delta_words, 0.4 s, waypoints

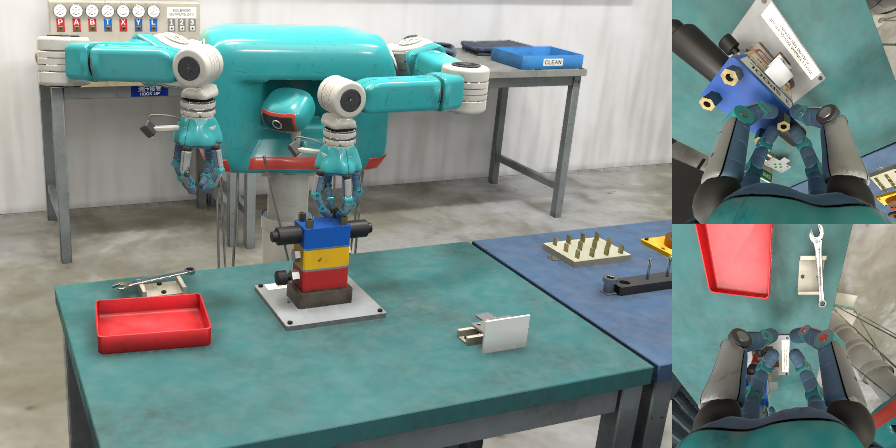R -224 476 1504, -1 100 0, 38 0 93, 22, tips 0 -18 123, 18 0 123, 0 17 123, -18 0 123. L 27 527 1553, 1 100 0, -43 0 90, 21, tips 0 18 123, 18 0 123, 0 -16 122, -18 0 123. Base. Camera 707, 2 34 94, 100 -5 0

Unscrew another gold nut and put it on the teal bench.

R open 1t500500500i501500500m500500500r499500500 L down 1 near 1 cw 48 close 8t500494500i493500500m500503501r505500500 B500500500
